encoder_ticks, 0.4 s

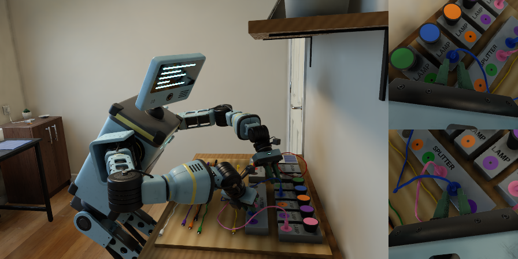R joints 132 69 -100 107 110 -52 -32, 552 -281 74, 30 53 -79, 88 -47 2, 19. L joints 132 12 -100 75 97 -45 2, 652 -75 94, 33 -54 -78, -87 -50 -2, 19. Torso joints 290. Base. Camera 587 -1313 631, -20 95 -25, 98 19 -6
3547,2837,911,3263,3295,1453,1685,19,3551,2182,908,2896,3152,1536,2073,19,290,0,0,2048

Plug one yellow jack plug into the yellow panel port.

3637,2778,907,3264,3217,1246,1744,19,3656,2191,898,2914,3243,1313,2003,19,290,0,0,2048
